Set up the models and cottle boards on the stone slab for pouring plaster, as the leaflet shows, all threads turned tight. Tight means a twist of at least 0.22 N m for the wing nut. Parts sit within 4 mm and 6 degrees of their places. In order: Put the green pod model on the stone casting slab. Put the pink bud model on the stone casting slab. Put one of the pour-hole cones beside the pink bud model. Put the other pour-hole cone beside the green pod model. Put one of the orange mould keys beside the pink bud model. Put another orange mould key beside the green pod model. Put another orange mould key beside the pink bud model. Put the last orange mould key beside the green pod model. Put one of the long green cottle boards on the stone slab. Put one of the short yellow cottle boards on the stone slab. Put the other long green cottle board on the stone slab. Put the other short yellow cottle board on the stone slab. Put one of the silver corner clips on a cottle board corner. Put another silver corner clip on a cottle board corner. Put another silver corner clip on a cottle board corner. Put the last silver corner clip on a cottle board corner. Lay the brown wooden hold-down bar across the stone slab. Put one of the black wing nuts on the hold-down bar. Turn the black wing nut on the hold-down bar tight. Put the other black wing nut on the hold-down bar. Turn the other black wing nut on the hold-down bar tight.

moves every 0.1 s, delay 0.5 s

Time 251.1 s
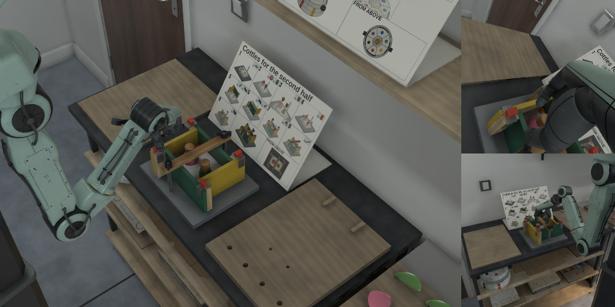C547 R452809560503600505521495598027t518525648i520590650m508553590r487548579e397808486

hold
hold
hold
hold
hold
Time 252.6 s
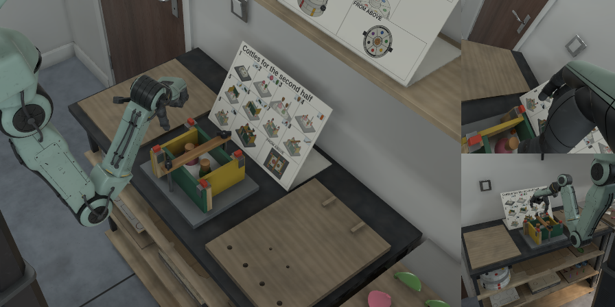C547 R458791567509598515520484597053t519507648i520605650m508553590r487548579e409806496

hold
hold
hold
hold
hold
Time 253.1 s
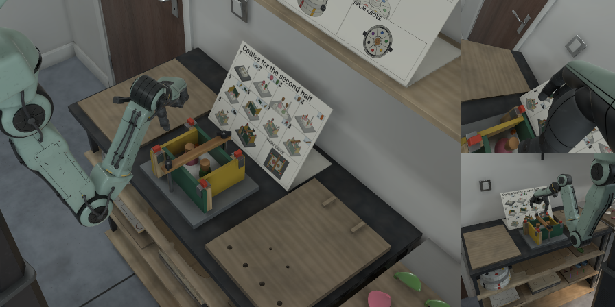C547 R458791567509598515520484597053t519507648i520605650m508553590r487548579e409806496

done
